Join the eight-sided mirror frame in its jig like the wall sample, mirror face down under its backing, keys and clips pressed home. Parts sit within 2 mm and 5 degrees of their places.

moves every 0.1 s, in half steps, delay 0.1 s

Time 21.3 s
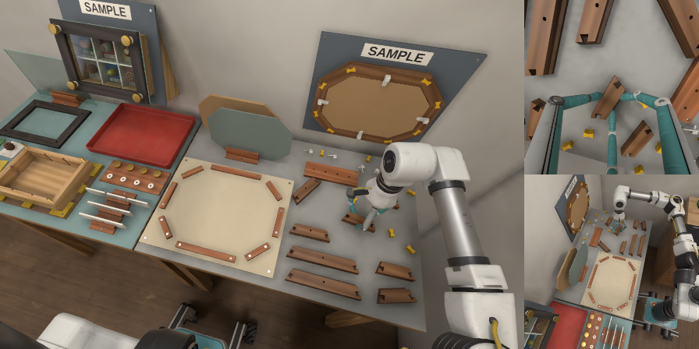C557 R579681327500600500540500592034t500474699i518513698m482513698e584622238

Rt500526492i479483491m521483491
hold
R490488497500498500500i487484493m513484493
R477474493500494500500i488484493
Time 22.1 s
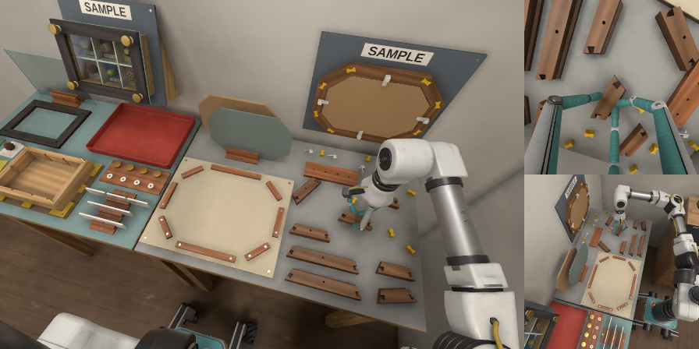C557 R573675325500600500534499594021t500474699i505511695m494511695e584621238

R334468464498446499500
R327486460497442500500
R324494460497442500500
R322496459499442502500i488483493m513483493
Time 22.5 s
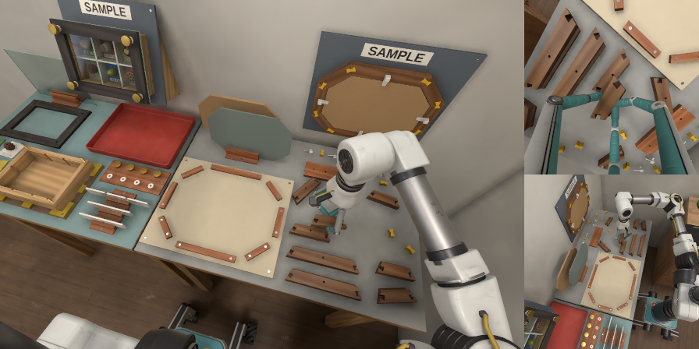C557 R549669321501600501506499600021t500474699i505511695m494511695e583618242

R322498459499442502500
R322498459499442502500
R334500461499444502500
R350502464497450503500
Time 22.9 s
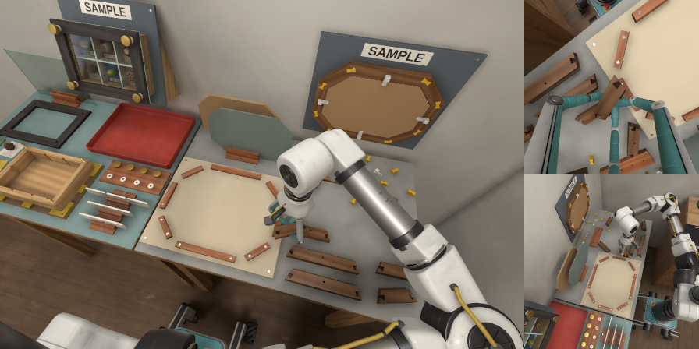C557 R521669315501600500475500597021t500474699i505511695m495511695e580614253

R381508470497462503500i489482493m512482492
R418516480500474503500
R451516487500484503500
Re492466491
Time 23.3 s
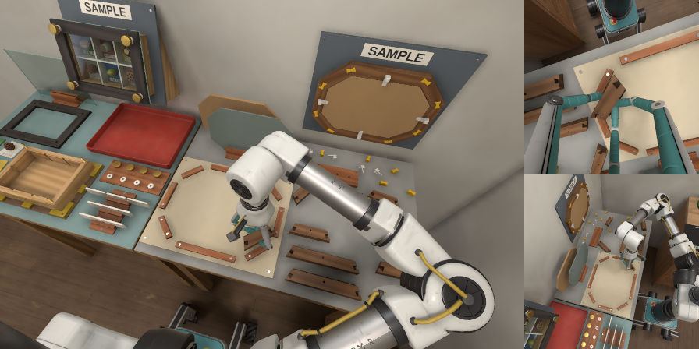C557 R500670310501600500453501588021t500474699i505511695m495511695e575611266

Re500466482
R496500499
hold
hold
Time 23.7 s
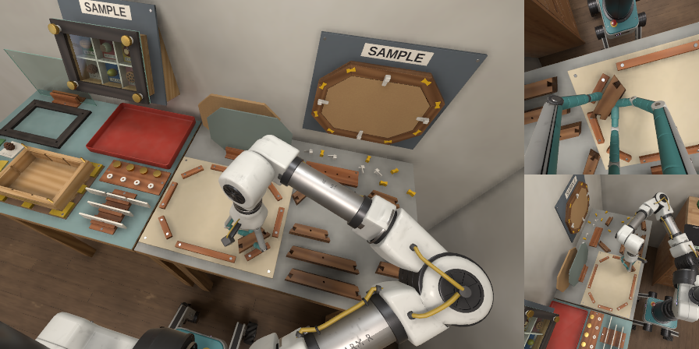C557 R498672309500600500450500586021t500474699i505511695m495511695e574608266

hold
Rm511481492
R498498496
R501502496
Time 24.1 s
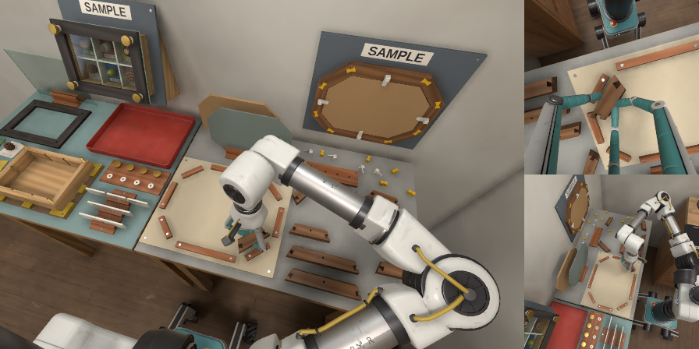C557 R498672309500600500449500586021t500474699i505511695m495511695e574607266

R501510496500502500500
R500518497
R497524497i490481493
R496526499
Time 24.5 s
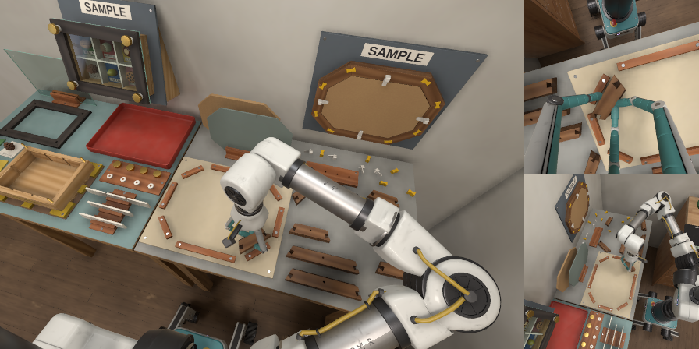C557 R498673309500600500450500587021t500474699i505511695m494511695e574607265

R497524497
R498518499
R500512497
R498506496
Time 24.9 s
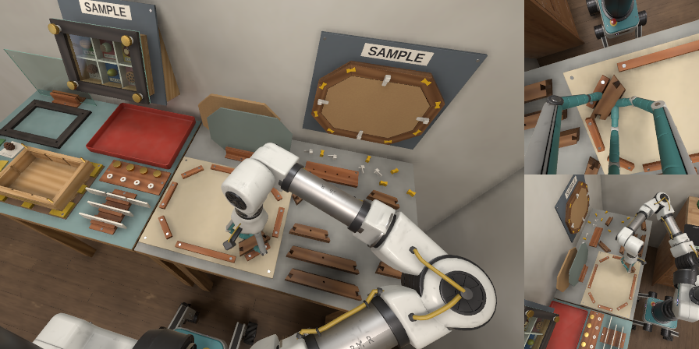C557 R498678309500600500450500587021t500474699i505511695m495511695e575609266

R498502496i490481493m510480493
R498502496
hold
hold
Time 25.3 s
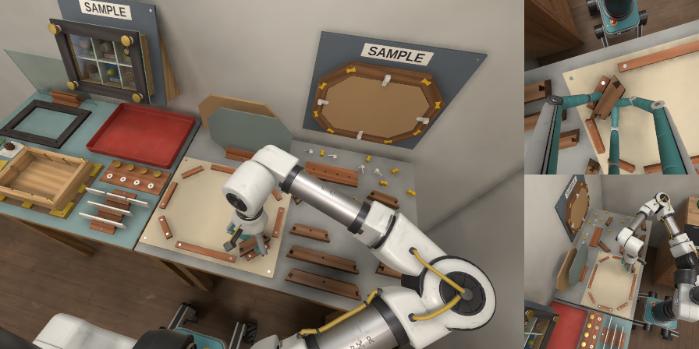C557 R498679309500600500450500587021t500474699i505511695m495511695e575610265

R498498499
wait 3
Rt500523494i491485495m510484494
Rt500510498i497493498m504493498
Rt500499500i501500500m499500500
Rt500499500i501500500m499500500
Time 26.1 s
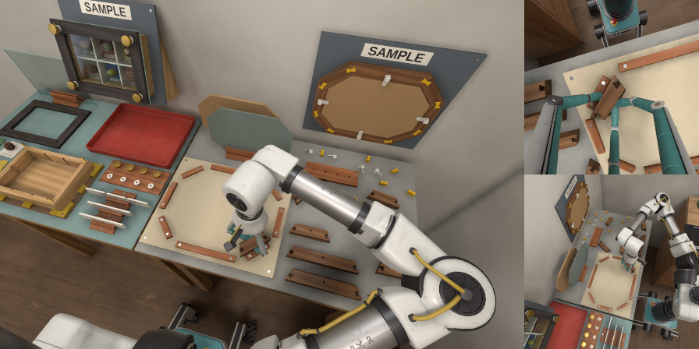C557 R498678309500600500450500587021t500474699i505511695m495511695e575610265

Rt500498500i502501500m498501500
Rt500498500m498500500
Rt500496500i505502501m495502501
Rt500488500i520506502m480506502
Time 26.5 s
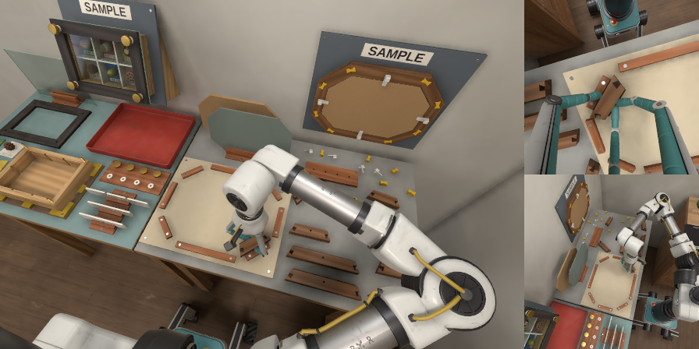C557 R498678309500600500450500587026t500471699i507513695m492513696e575610265

Rt500486500i521506503m479506503
Rt500487501i516504503m484504503
Rt500494501i507501502m493501502
R499488502501506498500t500503500
